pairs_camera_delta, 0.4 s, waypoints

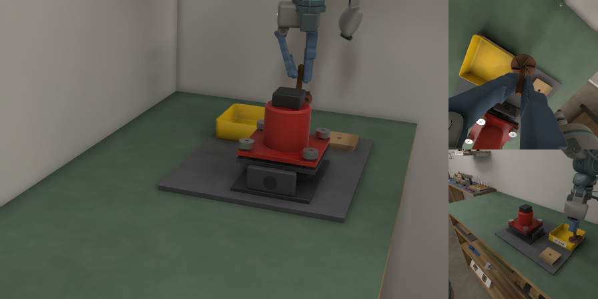R 162 -152 1397, -3 93 36, 100 5 -3, 10. Camera 488, 4 -93 -36

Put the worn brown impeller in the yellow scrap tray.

position x=-72 y=+13 z=-27 rotation rx=+0.1 ry=-0.1 rz=+0.3 grip=-10
